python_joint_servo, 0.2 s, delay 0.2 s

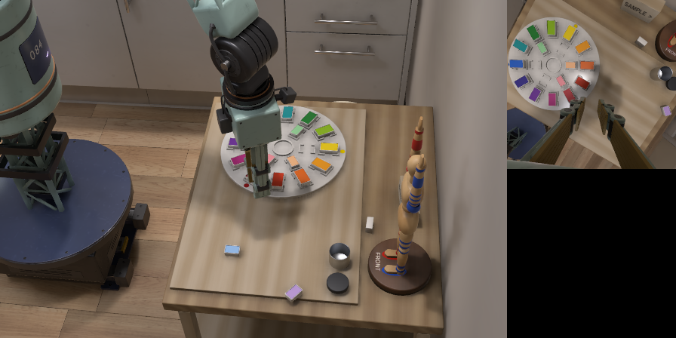R joints 27 51 104 2 25 -52, 723 -340 86, 1 2 -100, 40 -92 -1, 33. Torso joints 155. Camera 903 -1215 1129, -14 65 -75, 99 14 -6
arm.servo_j([0.464, 0.897, 1.816, 0.043, 0.429, -0.910])
arm.gripper.move(0.033)
torso.move(0.155)

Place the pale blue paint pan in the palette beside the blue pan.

arm.servo_j([0.586, 0.931, 1.751, -0.005, 0.459, -0.675])
